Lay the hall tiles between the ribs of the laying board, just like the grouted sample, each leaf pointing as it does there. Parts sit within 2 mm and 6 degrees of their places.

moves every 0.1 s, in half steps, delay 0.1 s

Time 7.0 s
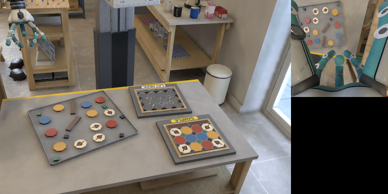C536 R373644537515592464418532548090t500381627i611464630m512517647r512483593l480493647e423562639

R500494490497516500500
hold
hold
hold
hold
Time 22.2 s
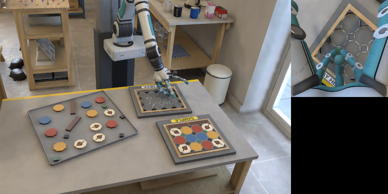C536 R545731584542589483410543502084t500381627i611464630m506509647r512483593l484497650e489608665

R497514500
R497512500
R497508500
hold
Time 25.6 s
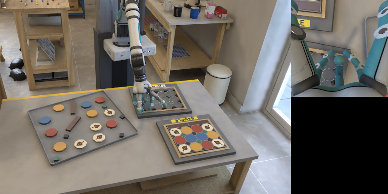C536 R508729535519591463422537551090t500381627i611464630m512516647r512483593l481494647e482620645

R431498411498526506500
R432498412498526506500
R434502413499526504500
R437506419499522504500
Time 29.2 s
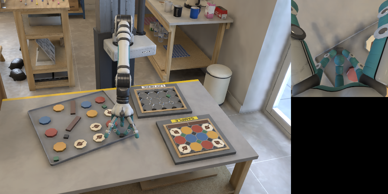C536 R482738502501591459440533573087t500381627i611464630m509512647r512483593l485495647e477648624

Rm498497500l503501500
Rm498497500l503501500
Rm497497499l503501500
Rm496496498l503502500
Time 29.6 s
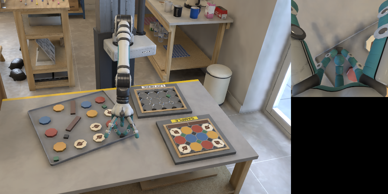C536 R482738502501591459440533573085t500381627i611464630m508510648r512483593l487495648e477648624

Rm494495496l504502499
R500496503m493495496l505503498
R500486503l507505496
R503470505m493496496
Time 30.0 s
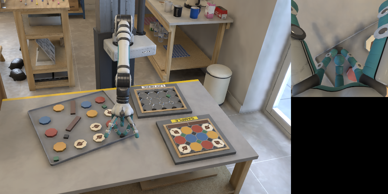C536 R482738502501591459440533573084t500381627i611464630m507509648r512483593l487495649e477647624

R518460519500494500500l507506496
R535458539500486500500
R556464561500478500500
R573474579500472500500
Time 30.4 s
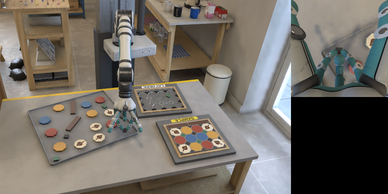C536 R487731506503591459436533569085t500381627i611464630m506510648r512483593l486496649e478640628

R582484586500470500500
R583492588500468500500
R582498589501466498500
R582498589501464498500
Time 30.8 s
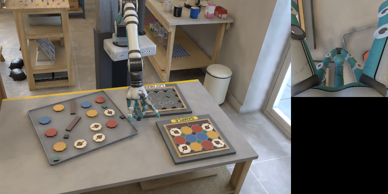C536 R507727527513591461420533550085t500381627i611464630m506510648r512483593l486496649e484623643

R583498588503464500500
R583498588503464500500
R583498588501464498500
R582498586501462498500
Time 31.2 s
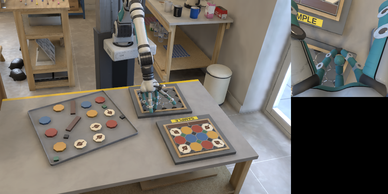C536 R523727544522591466410532530085t500381627i611464630m506510648r512483593l486496649e487617650

R579500584501462498500
R574502580501464498500
R561504567501470498500
R548508552501478498500
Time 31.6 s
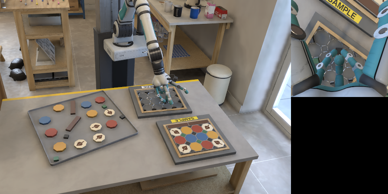C536 R543728565531591474405533500085t500381627i611464630m506510648r512483593l486496649e492612659

R531506532501486498500
R516504518500490500500
R505506509
R499508502
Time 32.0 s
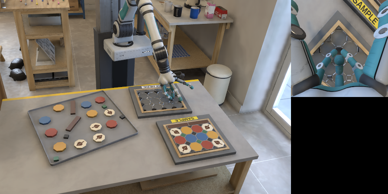C536 R550729571534591477406532491085t500381627i611464630m506510648r512483593l486496649e493612660

R497504500501500498500
R497498500
hold
hold
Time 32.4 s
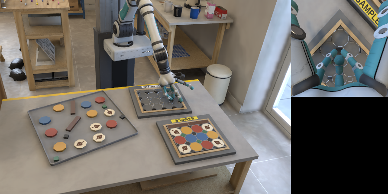C536 R550730572534591478406533491085t500381627i611464630m506510648r512483593l486496649e493612660

hold
hold
R496498499
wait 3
R497500500
R496504499500498500500
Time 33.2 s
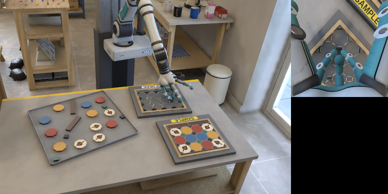C536 R549730571534591478406533491085t500381627i611464630m506510648r512483593l486496649e493612659

R496510499
R497514500
R499514502
R499508502
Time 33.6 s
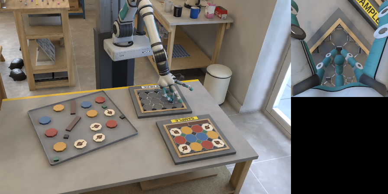C536 R549733571534591478406533490085t500381627i611464630m506510648r512483593l486496649e494613658

R499502502
hold
R497498500
hold
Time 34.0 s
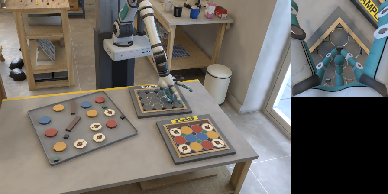C536 R549734571534591478406533490085t500381627i611464630m506510648r512483593l486496649e494613657

Rm502503500l496499500
hold
hold
Rm503503500l497498500
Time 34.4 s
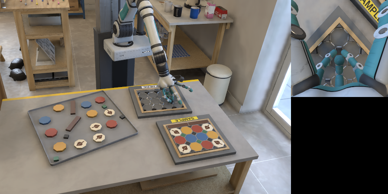C536 R549734571534591478406533490086t500381627i611464630m508512648r512483593l484496649e494613657

Rm503503500l497498500
Rl497498500
Rm503503500l497499500
Rm503503500l496499500
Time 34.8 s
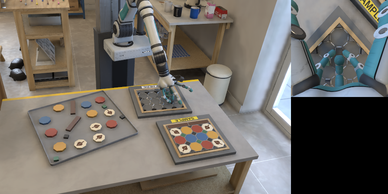C536 R549734571534591478406533490089t500381627i611464630m510515648r512483593l481494649e494613657

hold
Rm502503500l496499500
Rm502503500l497499500
Rm502503500l497499500
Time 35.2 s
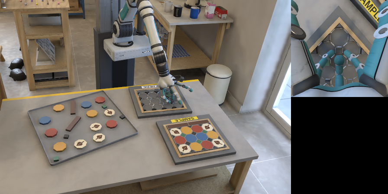C536 R549734571534591478406533490092t500381627i611464630m513518647r512483593l476493649e494613657

Rm502503500l497499500
R499496502m502503500l497499500
R499484502m502503500l497499500
R494474501m502503500l497499500
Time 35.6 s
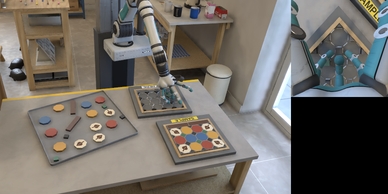C536 R549734571534591478406533490094t500381627i611464630m515521647r512483593l474492649e494613657

R472476500500506500500m502503500l497499500
R442484502500510500500m502503500l497499500
R411488503502516501500m502503500l497499500
R385492502502522501500m502503500l497499500
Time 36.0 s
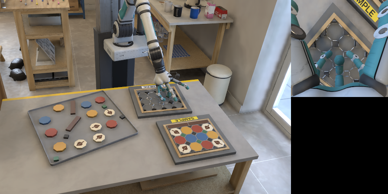C536 R540729571533591476406533495096t500381627i611464630m517524647r512483593l470491649e491610661

R375494502502524501500m502503499l497499499
R372496502503526503500m502503499l497499499
R372498502502526504500m502503499l497499499
R372498502502528504500m503504500l497499499
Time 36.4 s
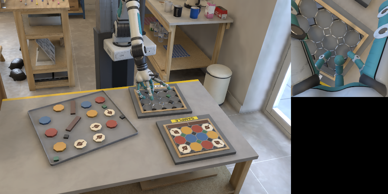C536 R513728571527592472406532514099t500381627i611464630m520527647r512483593l467490648e481606666

R371500504503528503500m503504500l497499499
R369500503503528503500m503504500l497499499
R371500501502528504500l496499499
R372500502502530504500
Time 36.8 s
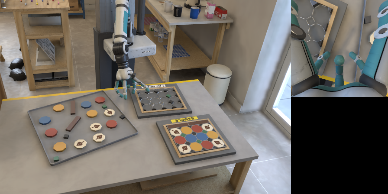C536 R484728571520593469411530534103t500381627i611464630m523532646r512483593l464489647e473604669

R377502503503530503500m501501500l497499500
R382506503503526503500
R401514502502522501500
R425520501502518501500
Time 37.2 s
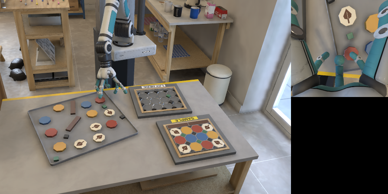C536 R457730572512594467420529552104t500381627i611464630m524533646r512483593l461488647e466605669

R452520500500512503500
R473516501500506503500
R487508503
hold
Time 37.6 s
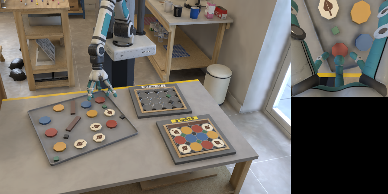C536 R448734572509594467424528558104t500381627i611464630m524533646r512483593l461488647e462607666

hold
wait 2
R502498501
R503498503
hold
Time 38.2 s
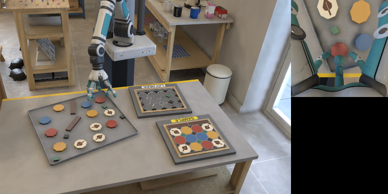C536 R448734572509594467424527558104t500381627i611464630m524533646r512483593l461488647e462607665

hold
hold
R501506498500502500500
R501514498
R500518500
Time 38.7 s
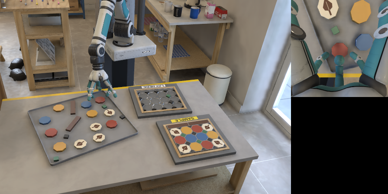C536 R448735572508594467424527559104t500381627i611464630m524533646r512483593l461488647e462607664

R500514500
R499506502
hold
hold
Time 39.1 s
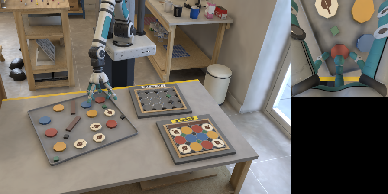C536 R448738571508594467424527559104t500381627i611464630m524533646r512483593l461488647e462608663

hold
Rm495494501l508502501
hold
Rm495493501l508503501
Rm494492499l509503499
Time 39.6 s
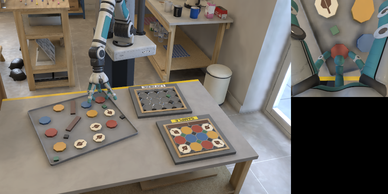C536 R448738571508594467424527559100t500381627i611464630m520529647r512483593l467489648e462608663

hold
Rm493491498l511503498
Rm493491498l512504497
Rm492490497l512506496
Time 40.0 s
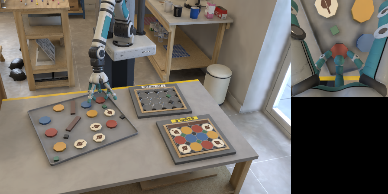C536 R448738571508594467424527559097t500381627i611464630m519524648r512483593l471489648e462608663

Rm489489495l514509494
Rm487490494l513511494
Rm485491494l513513494
hold
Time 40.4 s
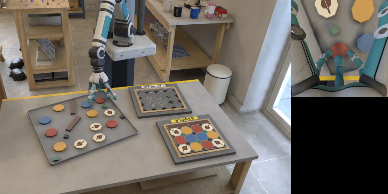C536 R448738571508594467424527559097t500381627i611464630m519523649r512483593l472489649e462608663

R502498501
R500488503
R503474503
R523460500
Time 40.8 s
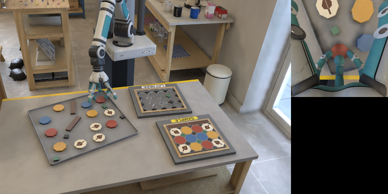C536 R448736572508594467424527559097t500381627i611464630m518525649r512483593l470492649e462608664

R550458499500502500500
R578464499
R599472498
R611482497
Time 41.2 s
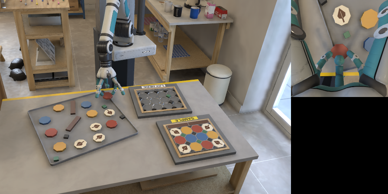C536 R465727571508594467425527560097t500381627i611464630m518525649r512483593l469493649e469604670

R612490498498502499500
R614496499
R614498499500502500500
R609500498
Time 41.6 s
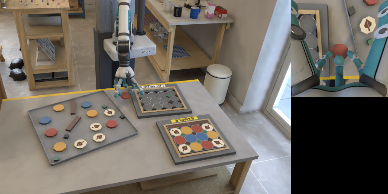C536 R487727570507594467425527561097t500381627i611464630m518525649r512483593l469493649e475604671

R602500498500502497500
R584504498500502497500
R565506499
R541506500498502499500
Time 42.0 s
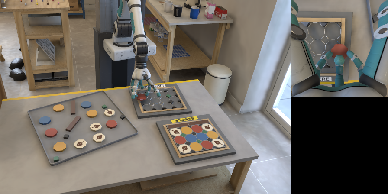C536 R508728570507594467426527562097t500381627i611464630m518525649r512483593l469493649e482605668

R523506500
R509506502
R502506501
hold
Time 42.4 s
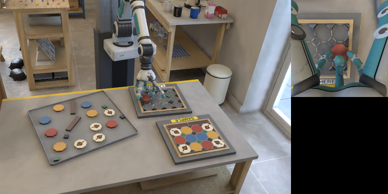C536 R513729570507594466427528562097t500381627i611464630m518525649r512483593l469493649e485606667

hold
R497498500
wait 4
R496498502
hold
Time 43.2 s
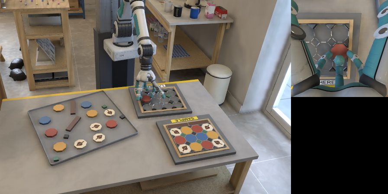C536 R513730569507594466427528562097t500381627i611464630m518525649r512483593l469493649e485606666

hold
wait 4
R500500497501506498500
R499504494501512498500
R500510497
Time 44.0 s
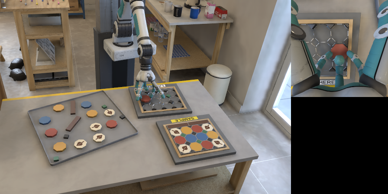C536 R513730569507594466429528565097t500381627i611464630m518525649r512483593l469493649e485607665

R499514502
R497512503500502500500
R497508500
hold
